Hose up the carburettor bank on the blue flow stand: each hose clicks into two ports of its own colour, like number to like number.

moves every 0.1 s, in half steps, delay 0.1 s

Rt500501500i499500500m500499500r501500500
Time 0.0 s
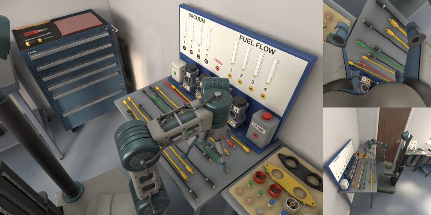C543 R526659364500600500459500591160t500407658i593500658m500593658r407500658e474603326

R500500500500512500500t500512500i488500500m500488500r512500500e487500505
R500500500500532500500
R498500501500556500500t500511499i489500499m500489499r511500499
R500500500500578500500t500511499i490500499m500490499r510500499e487500499
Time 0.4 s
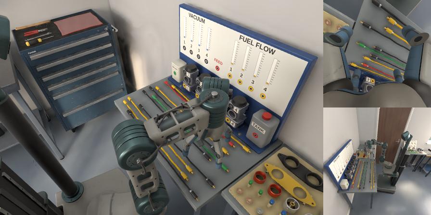C543 R526659364500600500474500597146t500418658i583500658m500583658r417500658e472603327

R500498500500592500500t500512500i489500500m500489500r511500500e492500492
R500498500500596500500t500512500i488500500m500488500r512500500e497500488
R499498498500596500500t500513500i488500500m500488500r512500500e500502485
R500500500500596500500t500512500i488500500m500488500r512500500e502502484
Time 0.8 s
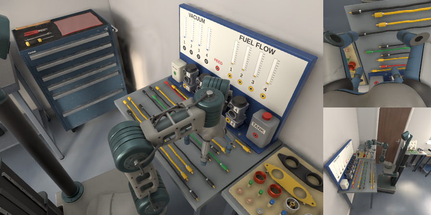C543 R526659364500600500548500588115t500434657i568500658m500568658r432500658e470603325

R502500499500596500500t500512500i488500500m500488500r512500500e501502482
R500502500500594500500t500512500i488500500m500488500r512500500e501500482
R500500500500594500500t500512500i488500500m500488500r512500500
R500500500500596500500t500512500i488500500m500488500r512500500
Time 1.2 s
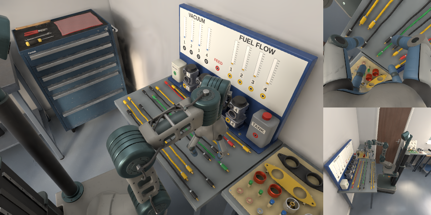C543 R526659364500600500590500544089t500448657i556500658m500556658r444500658e471603323

R500500500500596500500t500512500i488500500m500488500r512500500
R500498500502594499500t500512500i488500500m500488500r512500500
R500498500502582499500t500512500i488500500m500488500r512500500e490502502
R498496501500564500500t500512500i487500500m500487500r513500500
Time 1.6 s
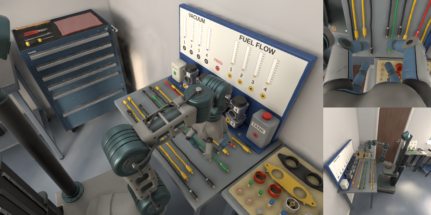C543 R527659364500600500597500476060t500463658i542500658m500542658r458500658e467603324

R499498498500538500500t500512500i487500500m500487500r513500500
R500498500500516500500t500505500i487500500m500487500r513500500
Rt500504500i494500500m500494500r506500500
Rt500501500
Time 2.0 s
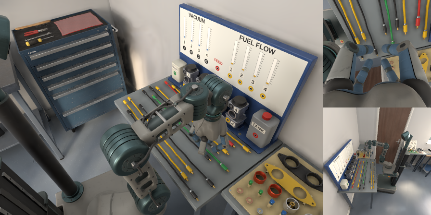C543 R526659364500600500588500453033t500475658i527500658m500527658r473500658e467603324

Rt500507497i492500496m500492496r508500496
R500496500t500504498i493500497m500493497r507500497
R500484500t500507497i487500495m500487495r513500495e500484496
R500470500t500508496i485500493m500485493r515500493e500466496
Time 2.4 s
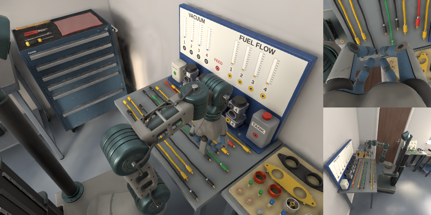C543 R526658364500600500588500453021t500480656i520500655m500520655r480500655e467603324

R500456500i488500494m500488494r512500494e501456497
R500446500t500493504i510500505m500510505r490500505e500456500
R500446500t500490505e500456500
R500452500e500456500
